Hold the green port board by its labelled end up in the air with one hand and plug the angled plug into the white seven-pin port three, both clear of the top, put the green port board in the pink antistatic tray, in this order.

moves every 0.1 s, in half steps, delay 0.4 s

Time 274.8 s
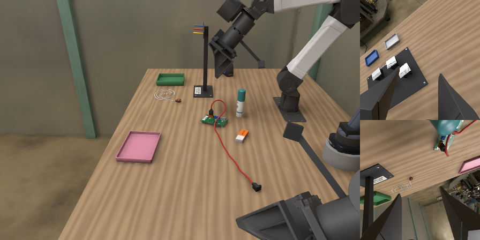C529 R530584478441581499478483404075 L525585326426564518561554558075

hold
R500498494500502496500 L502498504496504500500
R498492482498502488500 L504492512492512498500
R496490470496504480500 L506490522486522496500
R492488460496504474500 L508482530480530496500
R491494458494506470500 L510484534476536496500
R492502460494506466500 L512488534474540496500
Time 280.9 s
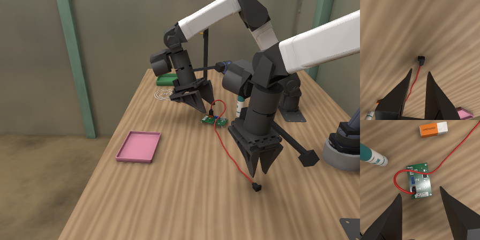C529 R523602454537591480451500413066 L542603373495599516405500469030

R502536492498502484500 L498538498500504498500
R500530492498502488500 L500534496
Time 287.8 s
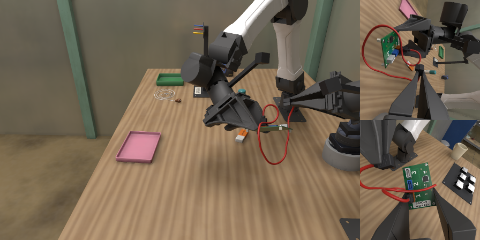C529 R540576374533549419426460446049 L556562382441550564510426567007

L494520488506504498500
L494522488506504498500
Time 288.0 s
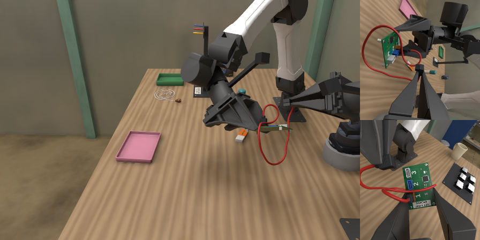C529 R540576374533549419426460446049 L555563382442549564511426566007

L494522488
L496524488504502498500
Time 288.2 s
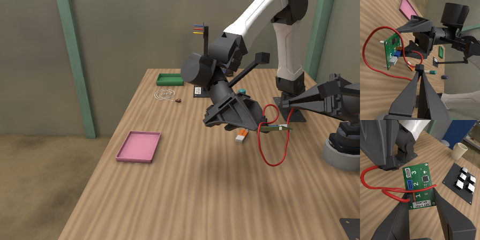C529 R540576374533549419426460446049 L555563381442549565510425565007

L498520490
L498516492502502500500
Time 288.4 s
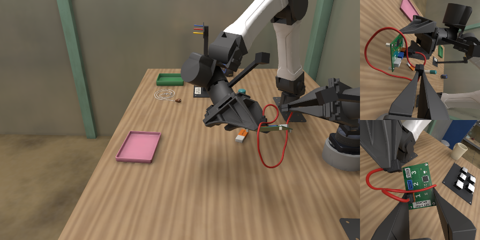C529 R540576374533549419426460446049 L554566380443548567511424564007

L500508496502502500500
hold
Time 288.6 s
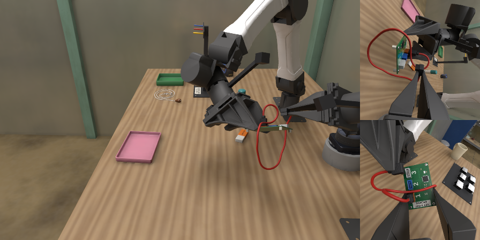C529 R540576374533549419426460446049 L554567378444548568510423563007

L500504502
hold
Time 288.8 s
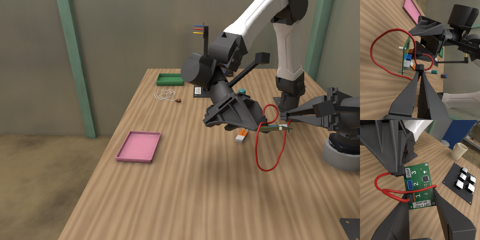C529 R540576374533549419426460446049 L554568378444548568510423563007

hold
R512486500496498498500 L500506498500500498500
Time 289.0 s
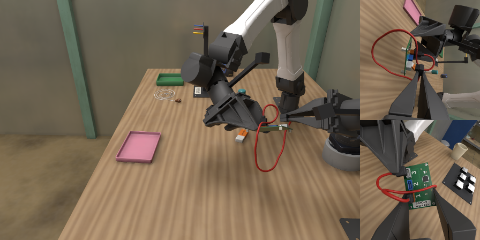C529 R540576374533549419426460446049 L554568378444547568510422562007

R512488502498498496500 L500510494500498496500
R512488502500498496500 L498512492498496496500
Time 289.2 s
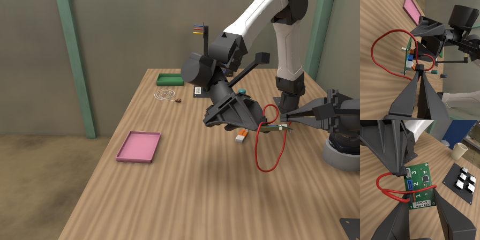C529 R540576374533549419426460446049 L554569378444547568510423562007

L498514492498496496500
L498512492
L498512492498498498500
hold
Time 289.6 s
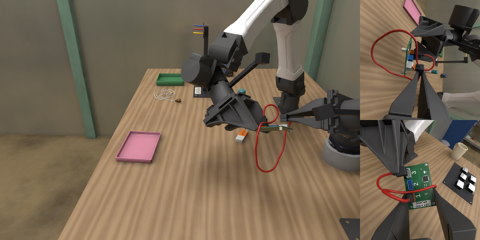C529 R541576374533550420426461445049 L554569377444548568509422562007

L496510494
hold
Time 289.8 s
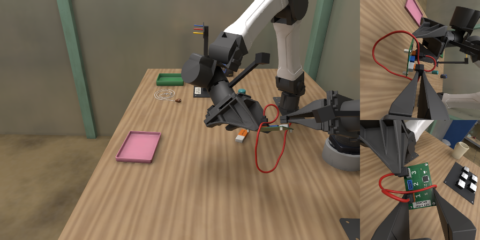C529 R541577374534550420425463445049 L554569377444548568508422562007

hold
hold
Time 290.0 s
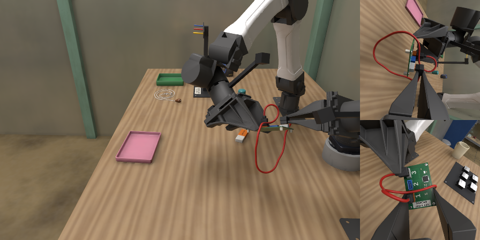C529 R541577374533550420425463445049 L554570377445548568508422562007

R508476500492496498500 L498520488492498500500
R508466500488496496500 L498532482486498498500
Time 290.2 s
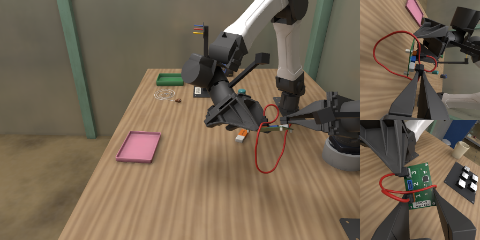C529 R541577374533550420425463445049 L554570377445548568508422562007

R514450502482492492500 L496548470478496498500
R520434504476490490500 L494562460472494496500
R524420504472488488500 L491576450464492496500
R528406506466486484500 L491588438458490497500
R530394508462484484500 L489596430454488497500
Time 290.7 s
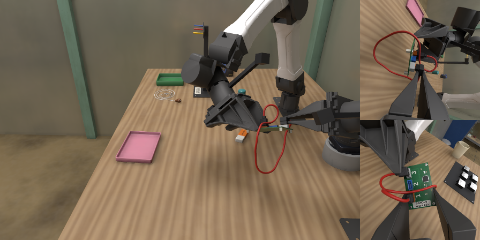C529 R540577374533550420425463445049 L554570377445549568508422563007

R532386510460482482500 L489600426450488495500
R534382512 L489604424
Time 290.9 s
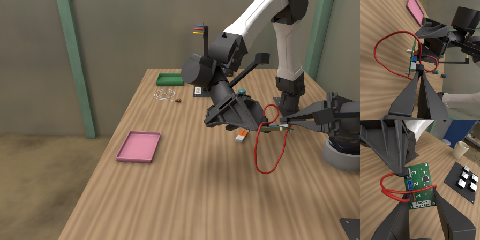C529 R541576374534550420425463445049 L554570376445549567508423563007

R534380512458482483500 L489604424448488497500
hold
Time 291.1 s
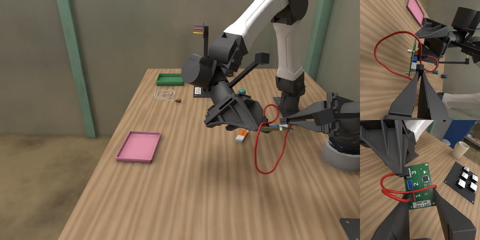C529 R541576374534549420425463446049 L554571376445550567508423563007

hold
hold
